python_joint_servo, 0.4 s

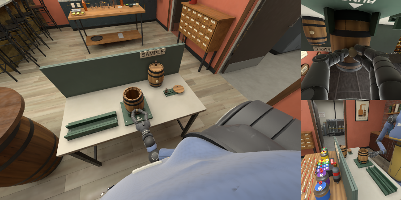R joints -9 31 -54 116 66 -7 -82, 590 -194 130, 99 -14 0, 14 99 0, 12, tips 0 -16 174, 15 18 177, -15 17 177. Torso joints 881. Base. Camera 118 -44 890, 54 -31 -78, -50 -87 0
arm.servo_j([-0.165, 0.542, -0.941, 2.026, 1.155, -0.115, -1.425])
arm.gripper.move(0.012)
arm.move_thumb(0.000, -0.016, 0.174)
arm.move_index(0.015, 0.018, 0.177)
arm.move_middle(-0.015, 0.017, 0.177)
torso.move(0.881)
base.move(0.000, 0.000, 0.000)

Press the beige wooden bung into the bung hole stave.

arm.gripper.move(0.016)
arm.move_thumb(0.000, -0.020, 0.175)
arm.move_index(0.015, 0.022, 0.177)
arm.move_middle(-0.015, 0.021, 0.177)
